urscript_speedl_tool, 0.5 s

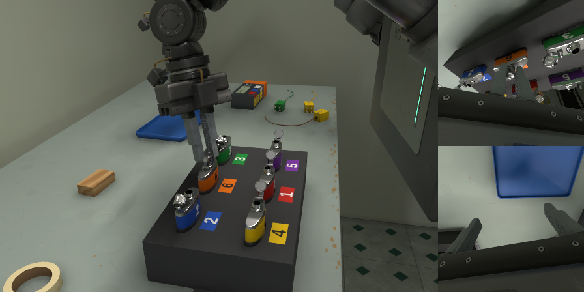R -105 243 925, 0 100 0, 13 0 99, 110. L -32 270 563, 15 97 -21, 82 0 58, 15. Camera 396, -2 42 91, 100 4 0

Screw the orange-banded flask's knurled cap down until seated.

speedl(in_tool([0.000, 0.000, 0.000, 0.00, 0.00, 0.00]), a=5) # right
rq_move(0) # right
speedl(in_tool([-0.009, 0.017, 0.004, 0.55, 0.00, 2.05]), a=5) # left
rq_move(231) # left
